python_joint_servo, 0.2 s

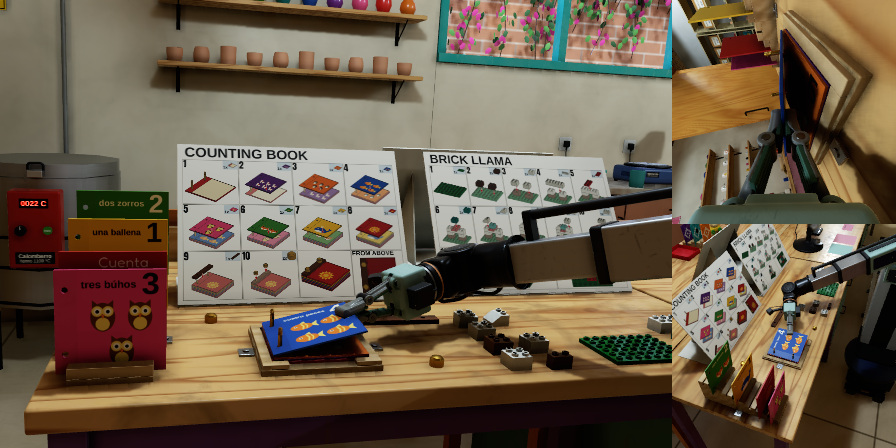R joints 55 73 113 110 82 -72 170, 633 -458 909, 92 34 -21, -23 0 -97, 2. Torso joints 666. Camera 870 413 1202, -23 -96 -17, -97 23 5
arm.servo_j([0.960, 1.274, 0.113, 0.110, 1.435, -1.265, 2.973])
arm.gripper.move(0.002)
torso.move(0.666)

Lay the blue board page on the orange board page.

arm.gripper.move(0.017)
